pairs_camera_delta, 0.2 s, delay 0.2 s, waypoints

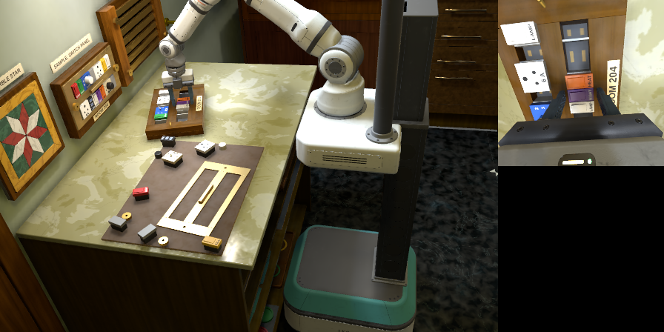R -250 -244 1822, 9 79 61, 99 -11 -1, 58. Base. Camera 940, -9 -79 -60

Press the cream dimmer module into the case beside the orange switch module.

position x=-3 y=+0 z=-50 rotation rx=-0.7 ry=-6.0 rz=-4.5 | base forward=+1 left=+0 turn_left=+0.0
